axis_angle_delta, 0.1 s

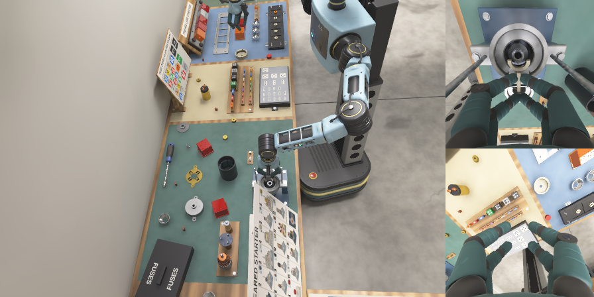R 397 -326 1079, 0 0 -100, -72 -70 0, 26, tips 19 -21 131, 19 21 131, -19 21 131, -19 -21 131. L 451 406 884, -1 -15 -99, 96 -26 3, 2, tips 18 7 130, 19 -10 130, -19 -6 130, -19 6 130. Base. Camera 588 1174 2124, 2 -60 -80, -97 18 -16

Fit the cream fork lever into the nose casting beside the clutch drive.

right position: 0.0 0.0 0.0; rotation: 0.99 0.01 -0.12 0.1; gripper: 2.6; index: 0.0 0.0 0.1; middle: 0.0 0.1 0.0; ring: 0.0 -0.1 0.0
left position: 0.0 0.0 -0.6; rotation: -0.78 0.63 0.01 1.8; gripper: 0.0; thumb: 0.0 -0.4 -0.2; index: 0.0 0.8 -0.3; middle: 0.0 0.7 -0.3; ring: 0.0 -0.7 -0.3
base: 0.0 0.0 0.0
